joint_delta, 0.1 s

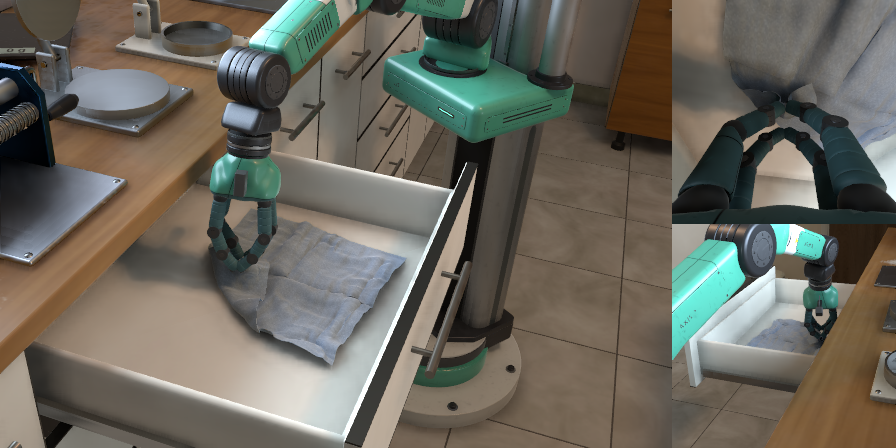R joints -23 62 48 6 56 -120, 714 295 782, 19 17 -97, -76 65 -4, 0, tips 18 -5 147, 18 9 148, -18 5 148, -18 -5 148. Torso joints 656. Camera 1143 1090 1433, -50 -67 -55, -82 57 5

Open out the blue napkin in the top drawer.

R472481537378446680501t500510496i500485493m500486494r500515493
